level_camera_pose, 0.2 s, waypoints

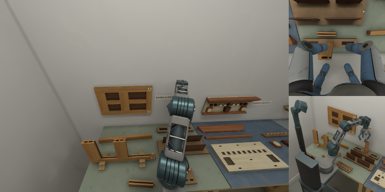R 256 545 613, 0 100 -1, -75 1 66, 68, tips 0 -43 157, 44 0 158, 0 44 157, -44 0 157. Base. Camera 785, 0 52 86, 100 0 0
R564636403500600499425501566068t500500500i500500500m500500500r500500500 B500500500

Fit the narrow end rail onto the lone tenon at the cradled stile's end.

R573639409500600500425500566068
